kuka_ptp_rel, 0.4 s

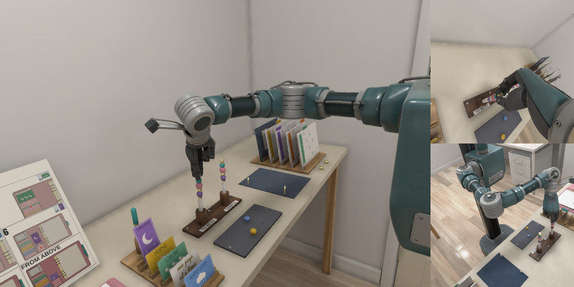R joints 88 17 -85 93 55 -115 118, 572 -14 164, 1 0 -100, 63 -78 1, 4, tips 14 36 124, 24 53 125, 6 57 125, -10 42 56, -22 41 51. Torso joints 611. Base. Camera 91 488 480, 60 -74 -32, -79 -61 -8

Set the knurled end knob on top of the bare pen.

PTP_REL {A1 12.09, A2 -10.01, A3 -18.69, A4 -21.55, A5 33.29, A6 0.67, A7 34.90}
GRIP(0.0)
